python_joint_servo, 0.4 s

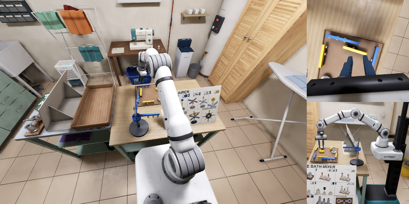R joints -8 55 62 13 66 75, 736 141 152, -6 20 -98, 96 30 0, 26. Torso joints 530. Base. Head -9 51. Camera -1 138 756, 62 -10 -78, -16 -99 0
arm.servo_j([-0.137, 0.956, 1.074, 0.233, 1.157, 1.309])
arm.gripper.move(0.026)
torso.move(0.530)
base.move(0.000, 0.000, 0.000)
head.move(-0.157, 0.891)

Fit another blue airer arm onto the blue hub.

arm.servo_j([-0.110, 1.216, 0.695, 0.228, 1.222, 1.567])
head.move(-0.155, 0.891)
